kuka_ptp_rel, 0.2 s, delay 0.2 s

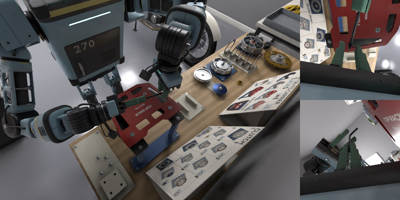R joints 45 31 -34 112 -81 39 -103, 467 -22 314, 26 96 1, -49 14 -86, 4. L joints 111 18 -86 83 99 -98 -40, 489 59 318, 1 -1 -100, -96 28 -1, 24. Torso joints 503. Base. Camera 717 -216 771, -42 39 -82, 63 77 5

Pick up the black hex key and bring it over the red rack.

R: GRIP(0.3)
L: PTP_REL {A1 0.11, A2 -0.05, A3 -0.13, A4 0.39, A5 -0.25, A6 0.03, A7 0.37}
L: GRIP(0.0)
